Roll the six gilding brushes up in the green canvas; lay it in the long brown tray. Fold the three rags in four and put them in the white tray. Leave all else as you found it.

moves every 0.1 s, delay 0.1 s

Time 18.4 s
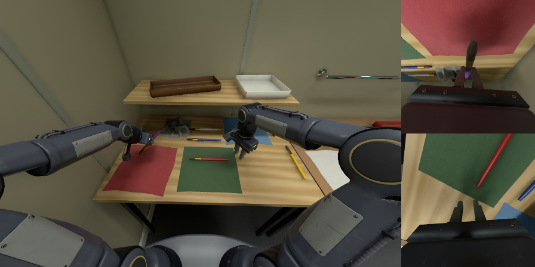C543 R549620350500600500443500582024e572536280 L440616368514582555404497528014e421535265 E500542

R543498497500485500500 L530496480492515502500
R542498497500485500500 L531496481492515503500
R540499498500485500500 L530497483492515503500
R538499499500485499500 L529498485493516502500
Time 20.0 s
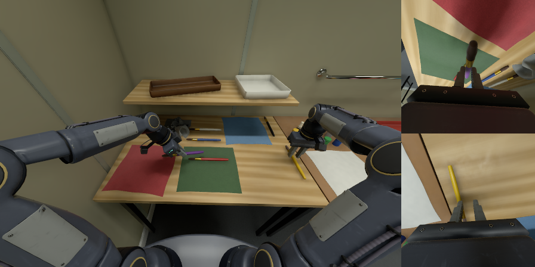C543 R607630349500600500401500512024e581549278 L480624348547587514471500596014e417545276 E500542

R514501501500494500500 L531503495501515495500
R509500500500496500500 L536506496502513492500
L541511496502512489500
R501499499 L540516496501511488500
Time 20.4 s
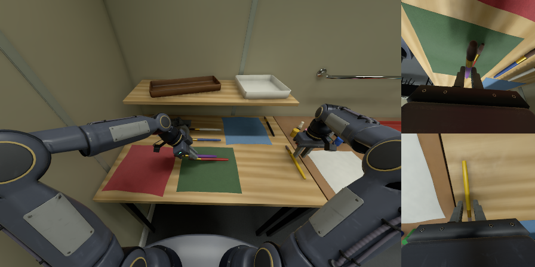C543 R612630349500600500400500505024e582551280 L493626347556583506489500599014e418547283 E500542

L530517497501510488500
L517515498501508490500
L507513498500504493500
L503512498
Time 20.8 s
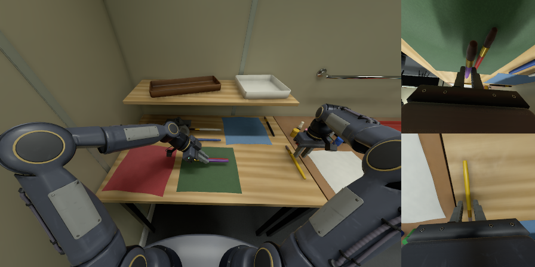C543 R612630349500600500400500505024e582551279 L505634345569573498503500600014e417555296 E500542

L500510499500500498500
L500509499
L499507500
L499505500501500499500
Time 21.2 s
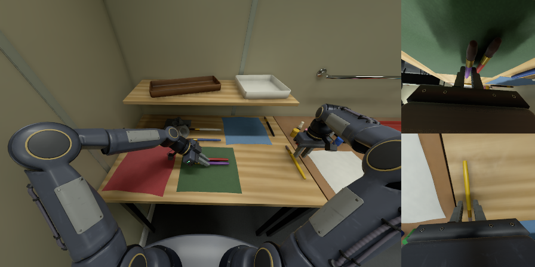C543 R612630349500600500400500505024e582551279 L505638346570571498503500600014e416557299 E500542

L499503499
L500502499
L500500499
hold
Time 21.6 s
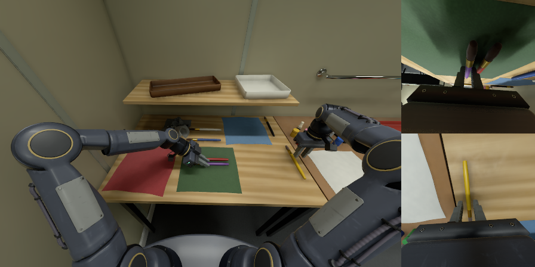C543 R612630349500600500400500505024e582551280 L505639346571571498503499600014e415558299 E500542

L499499499
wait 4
R499499499 L499499500
hold
hold
hold
R499504502500500500504 L499500499500500500505
R499509504
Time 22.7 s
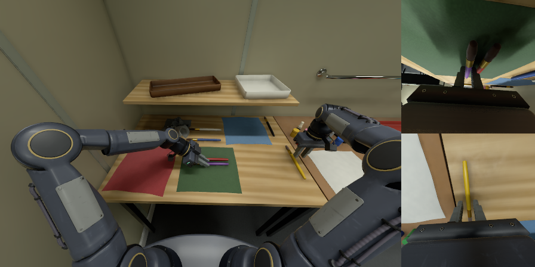C543 R612631349500600500400500505024e582551280 L505639346571571498503499600014e415558299 E500542

R500514504
R500517502501501499500 L500500499
R500517501
R499514500500500500500
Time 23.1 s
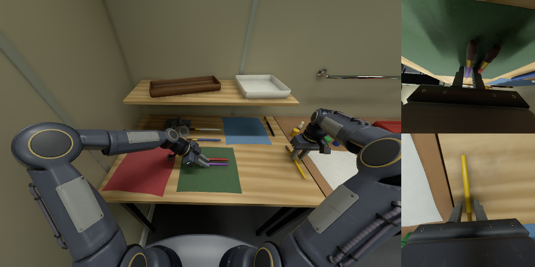C543 R612638351500600500400500506028e583552283 L505639346571571498503500600019e415558299 E500542

R500509499
R500505499
L499499499
R499501499
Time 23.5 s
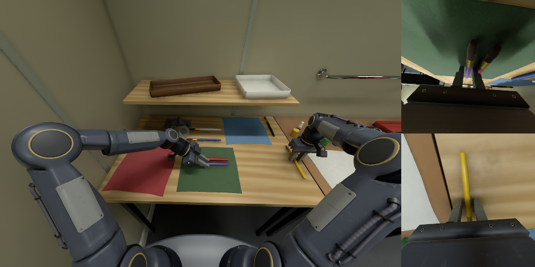C543 R612641351500600500400500506028e584553284 L505639346571571498503500600019e415558299 E500542

hold
hold
hold
R500499499500500500497 L500496499
L499493499
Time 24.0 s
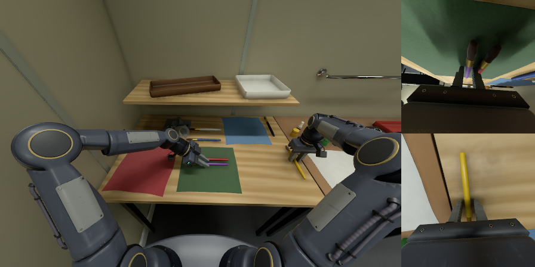C543 R612641351500600500400500506028e584553284 L505639346571571498503500600019e415558299 E500542

L499489500
R499499499500500500497 L499487500
L498488500
R499499499500500500497 L497491501
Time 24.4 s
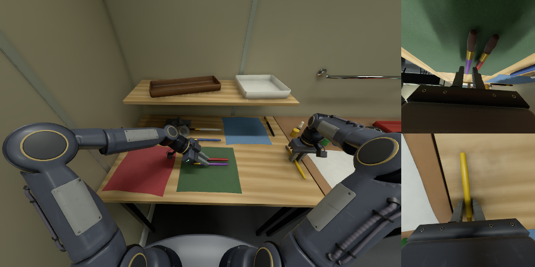C543 R612641351500600500400500506022e584553284 L505634346570571498503499600019e415556297 E500542

L496494508502500499500
R500499500500500500497 L495498514504500498500
L496500511
R499499499501500500497 L499499503501500499500
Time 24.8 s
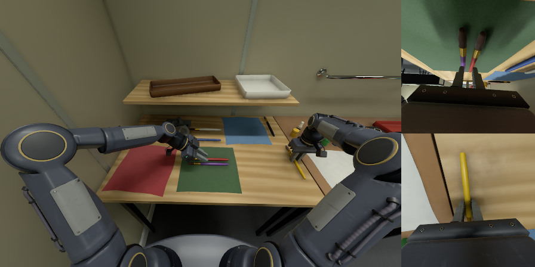C543 R612641351500600500400500506016e584553284 L503633350572570500503496600019e414557298 E500542

L500499499
R500499499500500500497
hold
hold
